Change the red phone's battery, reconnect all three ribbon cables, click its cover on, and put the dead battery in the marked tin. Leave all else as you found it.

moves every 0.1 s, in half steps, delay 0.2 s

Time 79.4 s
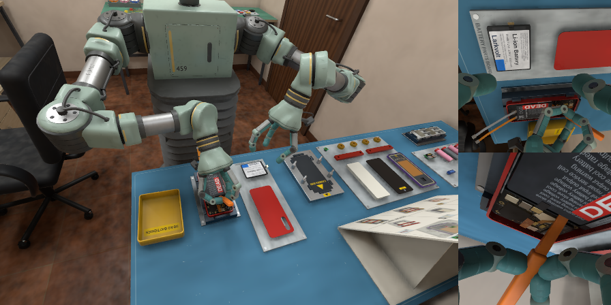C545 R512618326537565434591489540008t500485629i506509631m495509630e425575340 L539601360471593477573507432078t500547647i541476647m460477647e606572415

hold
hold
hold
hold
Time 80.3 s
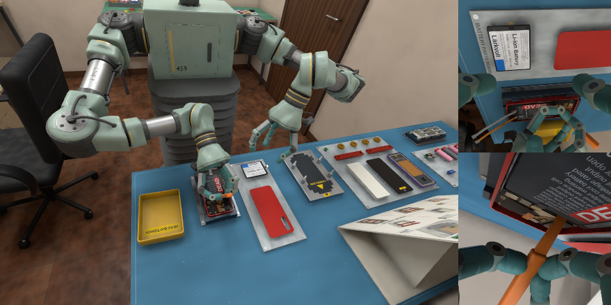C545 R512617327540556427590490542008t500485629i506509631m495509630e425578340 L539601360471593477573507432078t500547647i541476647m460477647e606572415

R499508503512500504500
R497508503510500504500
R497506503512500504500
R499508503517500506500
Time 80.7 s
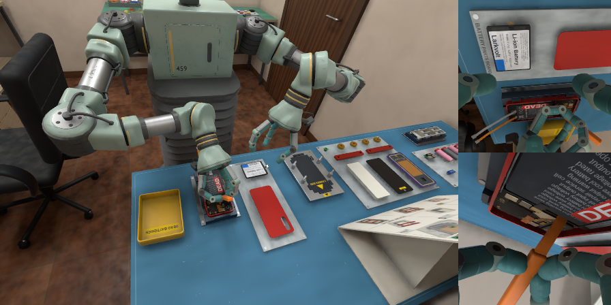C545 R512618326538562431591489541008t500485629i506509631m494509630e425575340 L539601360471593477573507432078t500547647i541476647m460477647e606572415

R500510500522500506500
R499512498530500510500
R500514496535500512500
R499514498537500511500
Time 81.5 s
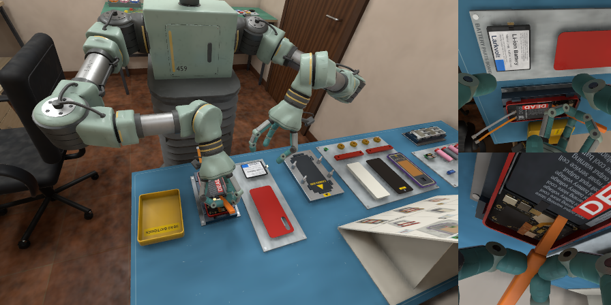C545 R513622325531582453592487537008t500485630i506509631m495509630e426569338 L539601360471593477573507433078t500547647i541476647m460477647e606572415

R498494501495500498500
R496490501483500496500
R497486503473500491500
R496484506466500490500
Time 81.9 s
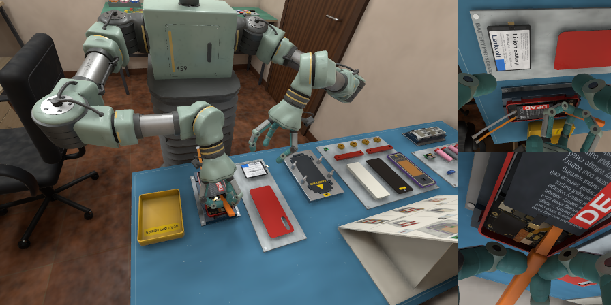C545 R513622325531584455592486537008t500485630i506509631m495509630e426568338 L539601360471593477573507432078t500547647i541476647m460477647e606572415

R496484510461500488500
R494486513462500487500
R495486515464500486500
R494488513472500490500
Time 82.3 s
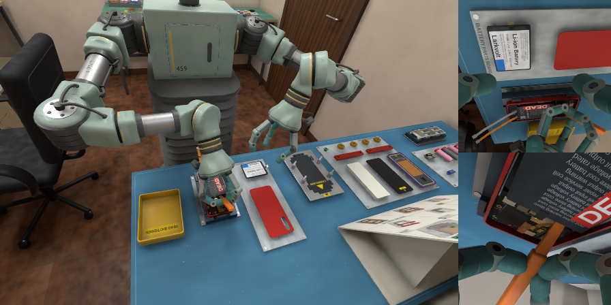C545 R512620325535572440591489539008t500485630i506509631m495509630e425572339 L539601360471593477573507432078t500547647i541476647m460477647e606572415

R496492510480500493500
hold
hold
R498498501503500501500
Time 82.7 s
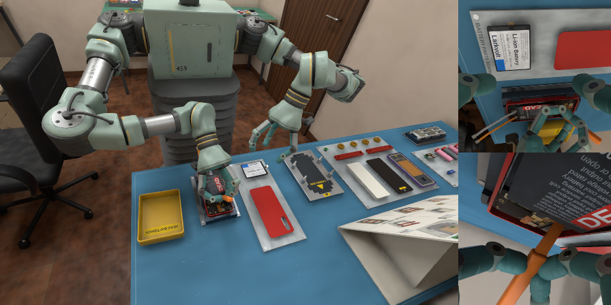C545 R512618327539559430591490541008t500485630i506509631m495509630e425577340 L539601360471593477573507432078t500547647i541476647m460477647e606572415

R497500499508500503500
R499502496517500506500e500474494
R500506494525500507500
R501508491534500510500
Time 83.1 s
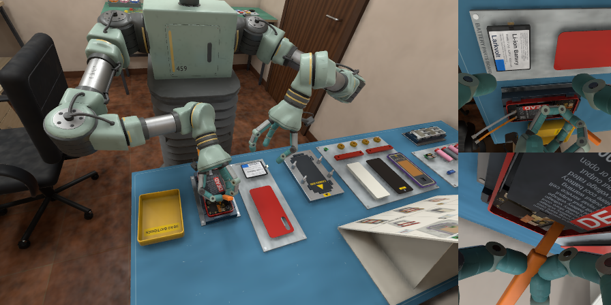C545 R512618326538561431591490541008t500485630i506509631m495509630e425575340 L539601360471593477573507432078t500547647i541476647m460477647e606572415

R501510491539500512500
R501510493539500512500
R500508496534500510500
R499506498527500509500
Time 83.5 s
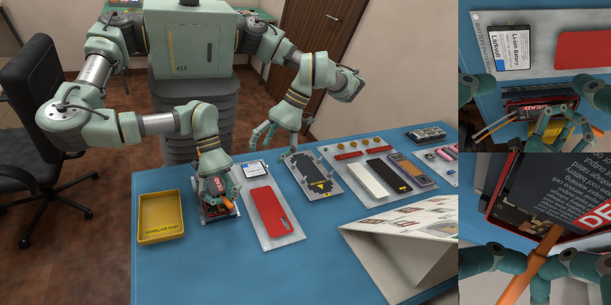C545 R512620325534575444591488539008t500485629i506509631m495509630e425569338 L539601360471593477573507432078t500547647i541476647m460477647e606572415

R500502500517500506500
R498500501510500503500
hold
hold
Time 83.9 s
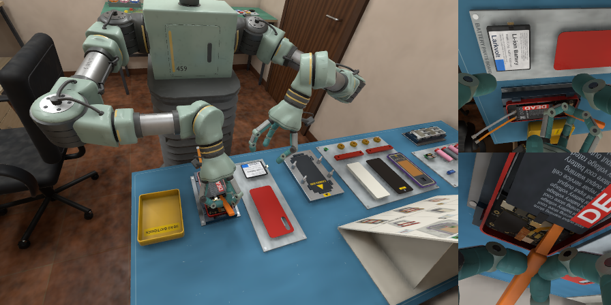C545 R513622325530585456592486537008t500485630i506509631m495509630e426567338 L539601360471593477573507432078t500547647i541476647m460477647e606572415

hold
R498500501504500500500
R498502501510500503500
R498506501520500507500
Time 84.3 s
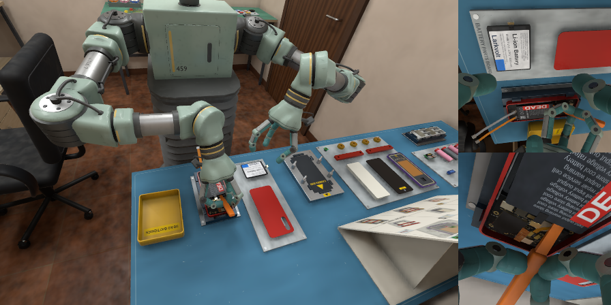C545 R512622325530585457592486537008t500485630i506509631m495509630e426567338 L539601360471593477573507432078t500547647i541476647m460477647e606572415

R499508503528500510500
R496510506535500512500
R494508513540500514500
R492498518541500512500
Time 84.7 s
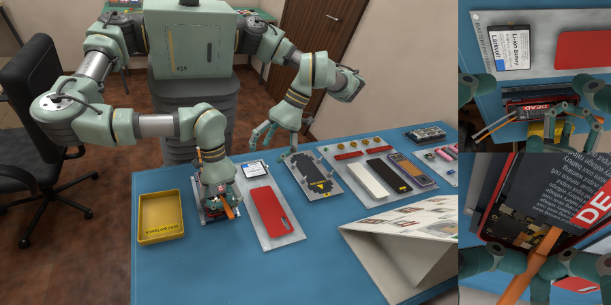C545 R512624325526591467593486535008t500485630i506509631m495509630e427565338 L539601360471593477573507432078t500547647i541476647m460477647e606572415

R490488519537500511500
R486484508527500509500
R480486493517500506500
R474492478
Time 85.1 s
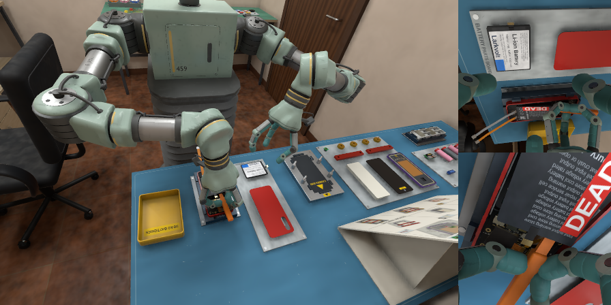C545 R511624328520597488594485531008t500485630i506509631m495509630e429562338 L539601360471593477573507432078t500547647i541476647m460477647e606572415

R470496469
R473498464
R478498461
R486498458
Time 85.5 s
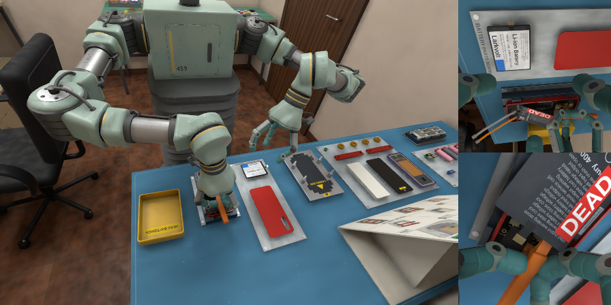C545 R507623325518598494594485531008t500485629i506509631m495509630e427562338 L539601360471593477573507432078t500547647i541476647m460477647e606572415

R493498460497500499500
R496502469490500497500
R499506481484500493500
R500508485483500494500
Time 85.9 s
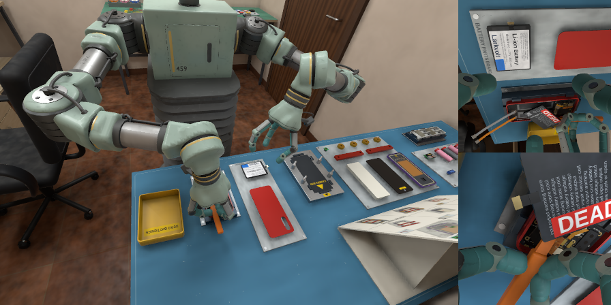C545 R505624318518598493594485531008t500485629i506509631m495509630e426563338 L539601360471593477573507432078t500547647i541476647m460477647e606572415

R503506481487500494500
R509502475
R512496470
R516484464501502502500
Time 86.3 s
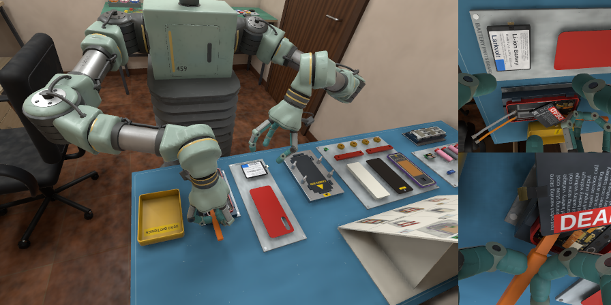C545 R506625314521597485593485532008t500485629i506509631m495509630e425565338 L539601360471593477573507432078t500547647i541476647m460477647e606572415

R514474460505506502500
R513466467510516503500
R510468477512526504500
R507472486513536506500
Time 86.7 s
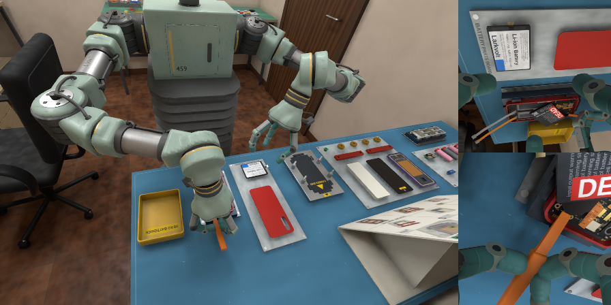C545 R509623307520597486594485530008t500485629i506509631m495509630e431563338 L539601360471593477573507433078t500547647i541476647m460477647e606572415

R507478491514542507500
R507484495514544507500
R507488495512544508500
R505496496512544508500
